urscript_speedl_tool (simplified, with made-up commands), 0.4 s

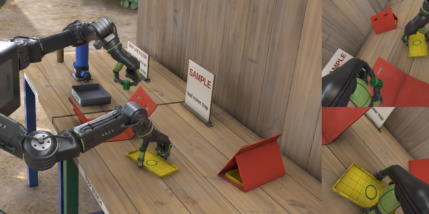R 30 806 1412, 0 100 0, 74 0 67, 82, tips 15 -3 125, 24 95 127, 6 94 125, -10 40 66, -22 39 60. L -77 648 1659, -1 100 0, -98 -1 20, 10, tips 18 -29 107, 18 -63 108, 6 -45 63, -10 -43 56, -22 -42 51. Base. Camera 823, 3 40 92, 100 -7 0

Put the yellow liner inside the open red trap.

right: speedl(in_tool([0.000, 0.000, 0.000, 0.00, 0.00, 0.00]), a=5)
right: rq_move(50)
right: set_thumb([0.000, 0.018, 0.003])
right: set_index([-0.002, 0.003, 0.001])
right: set_middle([0.000, -0.005, 0.000])
right: set_ring([0.000, 0.000, -0.003])
right: set_little([0.001, 0.000, -0.003])
left: speedl(in_tool([0.000, 0.000, 0.000, 0.00, 0.00, 0.00]), a=5)
left: rq_move(255)
left: set_thumb([0.000, 0.000, 0.000])
left: set_index([0.000, 0.000, 0.000])
left: set_middle([0.000, 0.000, 0.000])
left: set_ring([0.000, 0.000, 0.000])
left: set_little([0.000, 0.000, 0.000])
set_base([0.000, 0.000, 0.000])
